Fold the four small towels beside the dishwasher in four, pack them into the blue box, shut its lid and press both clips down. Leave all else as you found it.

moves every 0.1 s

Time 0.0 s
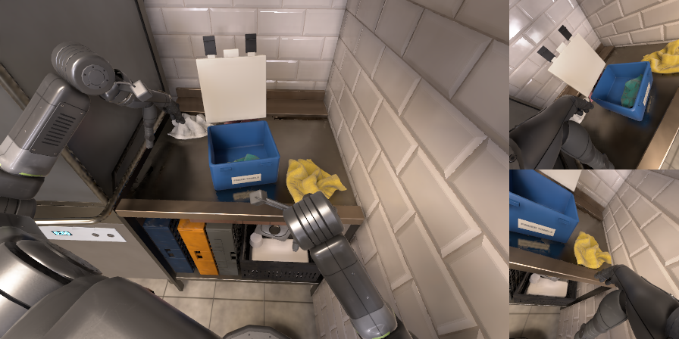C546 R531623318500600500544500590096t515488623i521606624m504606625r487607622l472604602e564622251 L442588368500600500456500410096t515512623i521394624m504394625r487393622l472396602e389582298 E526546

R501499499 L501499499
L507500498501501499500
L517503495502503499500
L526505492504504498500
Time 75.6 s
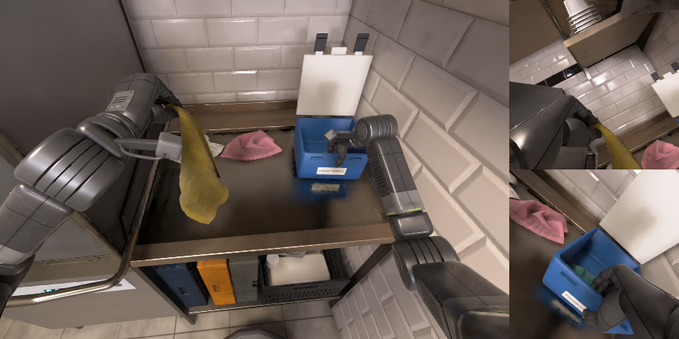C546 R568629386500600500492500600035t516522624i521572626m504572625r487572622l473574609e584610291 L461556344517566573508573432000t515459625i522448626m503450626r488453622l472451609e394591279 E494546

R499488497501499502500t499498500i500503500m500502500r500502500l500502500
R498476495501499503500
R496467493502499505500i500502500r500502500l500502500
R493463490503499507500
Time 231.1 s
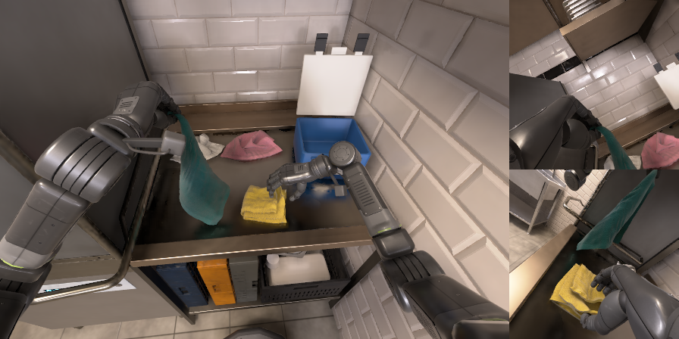C546 R523639356474597501404474507052t515514624i521580626m504580625r488581622l473583609e580616286 L459562349515570570510570429000t513459624i522449626m502453624r488453622l473451609e398598277 E494546

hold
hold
R499506499500500499500t500497500i500503500m500503500r500503500l500503500
R499512499
R498515499500500499500
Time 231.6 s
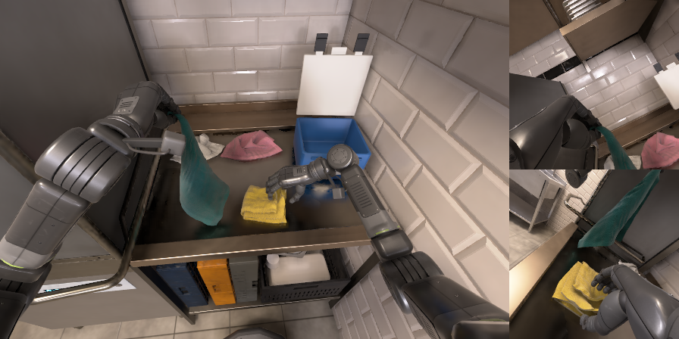C546 R522643356475597501403475507056t515511624i521582626m504583625r488583622l473586609e579617285 L459562349515570570510570429000t513459624i522449626m502453624r488453622l473451609e398598277 E494546

R498513499500500499500
R499508499500500499500
R500502499
hold
hold
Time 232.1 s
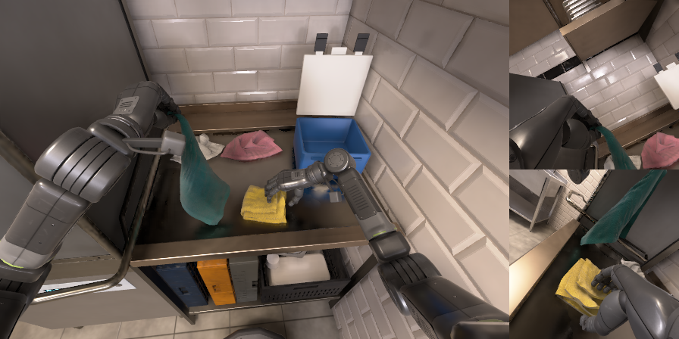C546 R522646356476597501403476507057t515511624i521583626m504583625r488584622l473586609e579617285 L459562349515570570510570429000t513459624i522449626m502453624r488453622l473451609e398598277 E494546

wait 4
R500503499
R500506499
R500504499
R500501499
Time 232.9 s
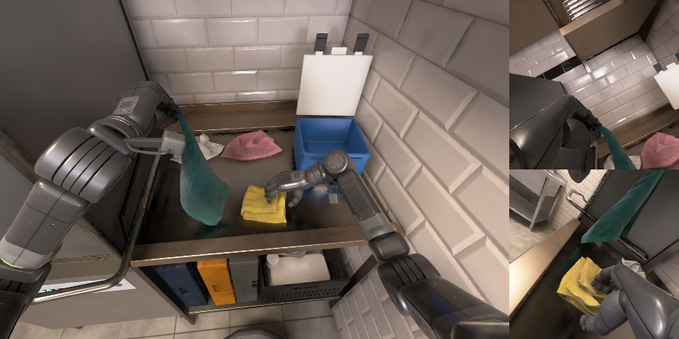C546 R522648356476597501403476507057t516511624i521583626m504583625r488584622l473586609e578618285 L459562349515570570510570429000t513459624i522449626m502453624r488453622l473451609e398598277 E494546

hold
Rt499499500
Rt499503500i500497500m500497500r500497500l500497500
R500501499500500501500t499506500i500495500m500495500r500495500l500495500
R499501499500500502500t500505500
R499501499500500503500t500505500i500495500m500495500r500495500l500496500
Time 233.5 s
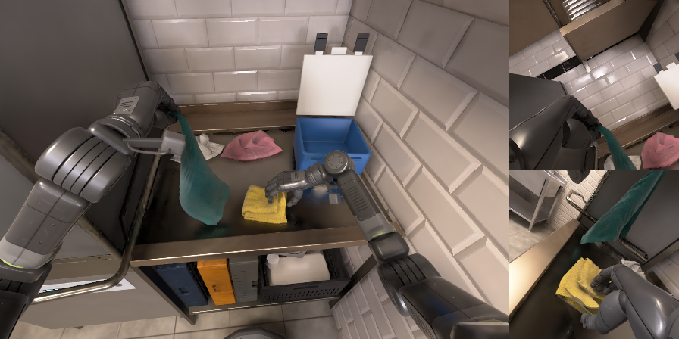C546 R522648356475597501403475507049t515515624i521579626m504579625r488579622l473581609e578618284 L459562349515570570510570429000t513459624i522449626m502453624r488453622l473451609e398598277 E494546

R499501499501500504500t500504500i500495500m500495500r500495500l500495500
R498501499501500504500i500495500m500495500r500495500
R498501499500500504500t500504500i500494500m500495500r500495500l500496500
R499501499500500504500i500494500m500495500r500495500l500495500
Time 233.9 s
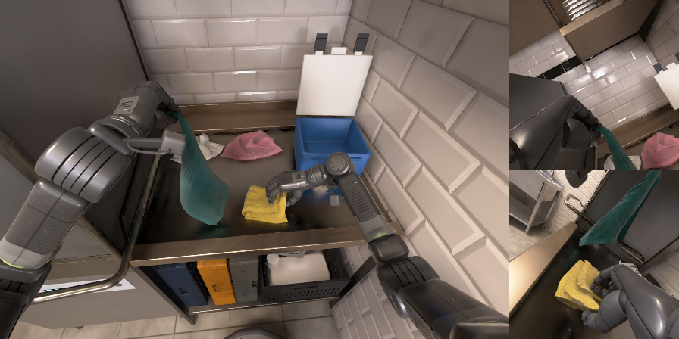C546 R521648356470595502405470507039t515519624i521573626m504573625r488573622l473576609e578618284 L459562349515570570510570429000t513459624i522449626m502453624r488453622l473451609e398598277 E494546

R499501498500500505500t500504500i500494500m500495500r500495500
R499501498500500506500i500494500m500495500r500495500l500495500
R499501499500500506500t500503500i500494499m500495500r500495500l500495500
R499502499501500506500t500503500i500494499m500495500r500495500l500495500
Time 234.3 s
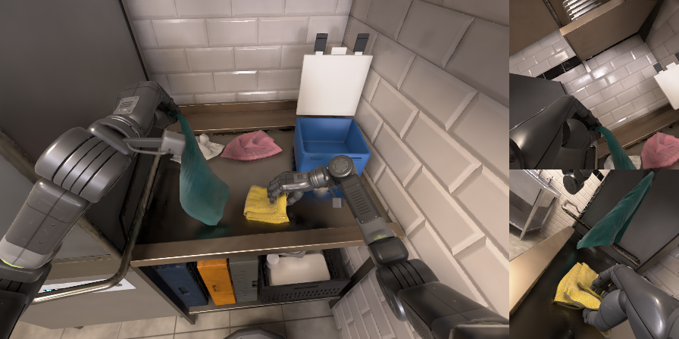C546 R520648356462593502408462507029t515523624i521566625m504567625r488567622l473570609e577619283 L459562349515570570510570429000t513459624i522449626m502453624r488453622l473451609e398598277 E494546

R499502499501500507500t500503501i500494500m500495500r500495500l500495500
R499502499500500509500t500503501m500495500r500495500l500495500
R499502499500500510500t500503500i500495500m500495500r500495500l500495500
R499503498501500511500t500504500i500493500m500495500r500495500l500495500
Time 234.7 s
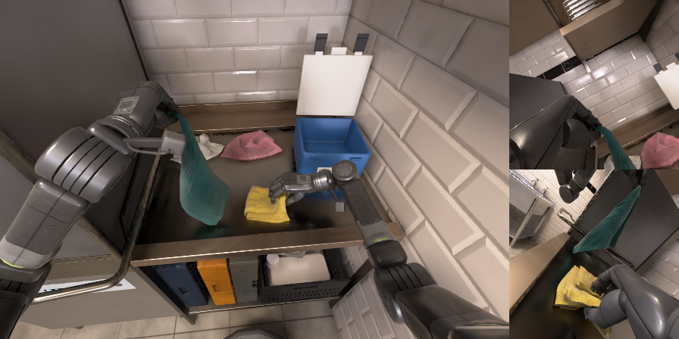C546 R520648356451587503413451506019t515528624i521562626m504562626r488561622l473564609e576620282 L459562349515570570510570429000t513459624i522449626m502453624r488453622l473451609e398598277 E494546

R500504498501500512500t500504500i500493500m500494500r500495500l500495500
R499504499501500509500i500492499m500494499r500495500l500495500
R498503499500500504500t499498500i500490498m500493499r500494500l500495500
Ri499495498m500493499r500494500l500495500
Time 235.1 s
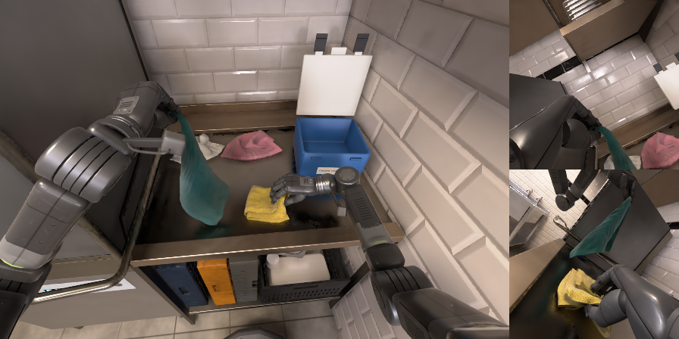C546 R519648356442581504419442506013t516530624i522558627m504558626r488555622l473557609e574621281 L459562349515569570510570429000t513459624i522449626m502453624r488453622l473451609e398598277 E494546

Rm500493499r500494500l500495500
Rm500493499r500494499l500495500
R500504498i500497499m500492499r500494499l500495500
Rt499500500m500497498r500497499
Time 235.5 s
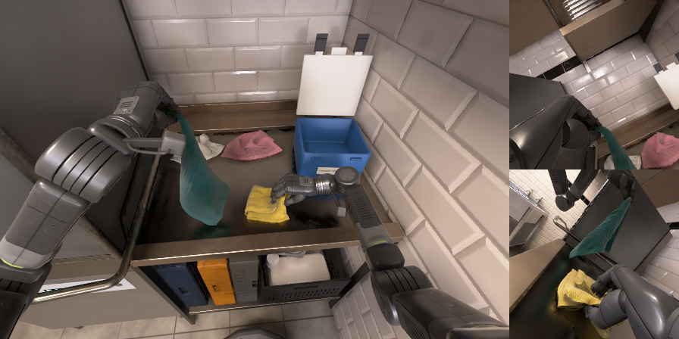C546 R519648356442581504419442506012t516529624i521558626m503554627r487549622l473551609e574621281 L459562349515569570510570429000t513459624i522449626m502453624r488453622l473451609e398598277 E494546

Rt501514497i500489497m501494496
Rt502527491i499482493m501490494l500499500
Rt504535485i498478490m501486493
Rt504534485i498478490r500497499l500499500
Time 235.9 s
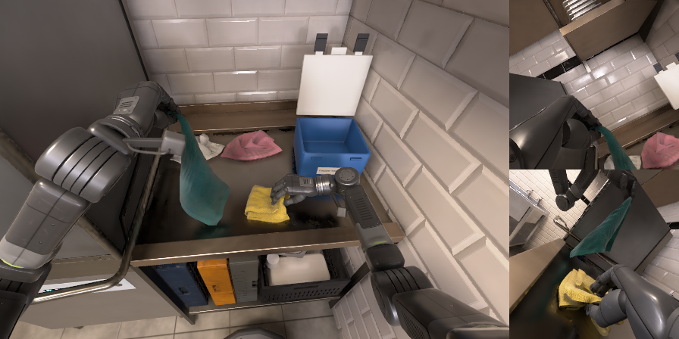C546 R519648356442581504419442506008t516533623i523556626m502554626r487550622l473550609e574621281 L459562349515570570510570429000t513459624i522449626m502453624r488453622l473451609e398598277 E494546

Ri497478490m502485493
Rt503534485i496477490
Ri498476490
R500501500t504534484i498475489m505484493
R499498500t504535484i498474489
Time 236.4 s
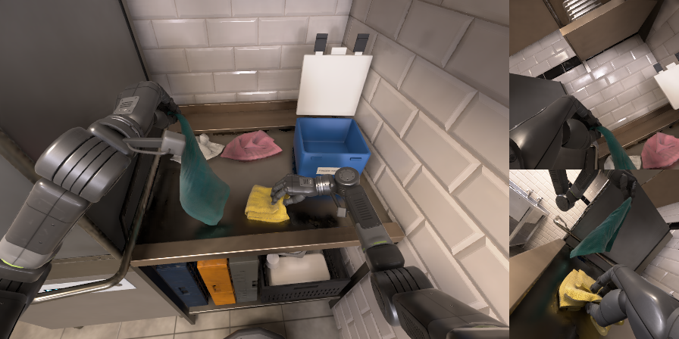C546 R519648356442581504419441506007t515533624i521557627m500554627r487549622l473549609e574621281 L459562349515569570510570429000t513459624i522449626m502453624r488453622l473451609e398598277 E494546

R498495499500500498500
R498490499500500497500t505537483i498474489m505484492
R497486499499500497500i498474488
R496484499499500496500i498474488
